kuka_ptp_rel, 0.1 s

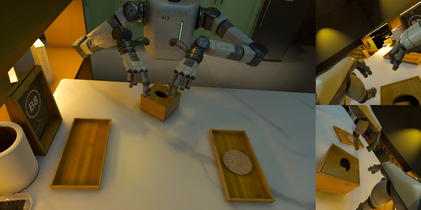R joints 27 53 -22 140 44 -74 21, 418 -133 106, 34 2 -94, 79 54 30, 96, tips 15 -12 123, 24 106 124, 6 106 125, -10 40 66, -21 39 60. L joints 72 41 -75 128 24 -64 72, 471 -8 139, 40 -30 -87, -82 31 -48, 34, tips 15 -22 124, 23 -71 125, 6 -72 125, -10 -40 66, -21 -39 60. Torso joints 424. Camera 1107 -116 628, -75 7 -65, 2 100 9

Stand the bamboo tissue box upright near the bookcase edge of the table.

R: PTP_REL {A1 4.85, A2 -3.76, A3 -3.89, A4 -0.44, A5 -0.07, A6 -4.82, A7 -0.20}
L: PTP_REL {A1 -0.02, A2 5.41, A3 1.25, A4 1.00, A5 3.22, A6 3.67, A7 -2.30}
L: GRIP(34.6)
